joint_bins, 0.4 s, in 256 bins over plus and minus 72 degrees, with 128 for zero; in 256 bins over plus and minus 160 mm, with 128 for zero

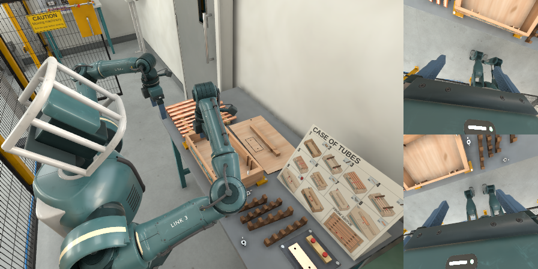R joints 97 2 -66 81 94 -115 82, 414 46 350, 0 0 -100, 0 -100 0, 110. L joints 6 108 19 123 -59 97 -135, 306 347 345, 3 -5 -100, 12 -99 5, 110. Torso joints 389. Base. Camera 210 -538 941, 22 72 -66, 93 -36 -8

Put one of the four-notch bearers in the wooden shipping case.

128 128 128 128 128 128 128 255 153 116 102 127 123 132 130 255 127 128 128 128
